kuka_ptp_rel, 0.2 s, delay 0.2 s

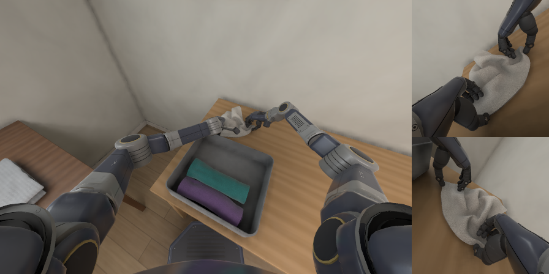R joints 38 67 -82 39 103 -50 -57, 662 -274 815, 4 4 -100, 74 67 6, 21, tips 16 34 122, 21 67 124, 4 71 124, -13 69 122, -27 71 109. L joints 0 63 -84 55 24 -48 59, 633 -84 820, 16 -5 -99, -95 27 -17, 38, tips 14 -21 124, 21 -74 126, 4 -74 125, -12 -72 122, -28 -75 109. Torso joints 574. Base. Head 0 52. Camera 109 -1 1428, 62 0 -79, 0 -100 0

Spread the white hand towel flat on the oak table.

R: PTP_REL {A1 0.54, A2 -0.28, A3 0.23, A4 0.40, A5 0.14, A6 -0.04, A7 -0.60}
R: GRIP(0.0)
R: SET_thumb({thumb_x -0.5, thumb_y 0.5, thumb_z 1.0})
R: SET_index({index_x 0.1, index_y -1.3, index_z -0.2})
R: SET_middle({middle_x 0.0, middle_y -1.8, middle_z -0.5})
R: SET_ring({ring_x 0.0, ring_y -2.7, ring_z 0.0})
R: SET_little({little_x 0.0, little_y -2.0, little_z 0.0})
L: PTP_REL {A1 1.07, A2 -0.77, A3 -0.43, A4 1.64, A5 -2.37, A6 0.42, A7 1.27}
L: GRIP(0.0)
L: SET_thumb({thumb_x 0.5, thumb_y -3.6, thumb_z -1.6})
L: SET_index({index_x 0.0, index_y 2.3, index_z -0.5})
L: SET_middle({middle_x 0.0, middle_y 3.4, middle_z -0.7})
L: SET_ring({ring_x 0.0, ring_y 2.9, ring_z 0.0})
L: SET_little({little_x -0.1, little_y 3.5, little_z 0.0})
